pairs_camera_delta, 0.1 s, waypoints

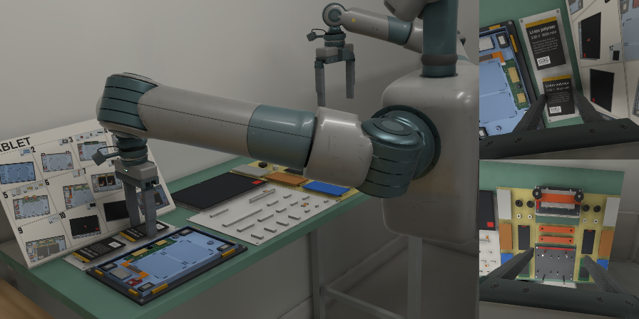R 307 -195 1733, 8 95 29, 76 -25 60, 128. L -237 164 1343, 7 95 29, -64 -18 74, 69. Base. Camera 548, -8 -95 -29

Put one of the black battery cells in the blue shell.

R: position x=+0 y=+0 z=-1 | L: position x=+0 y=-13 z=-6 rotation rx=+0.0 ry=+0.6 rz=-0.2 grip=-11 | base forward=+0 left=+0 turn_left=+0.0
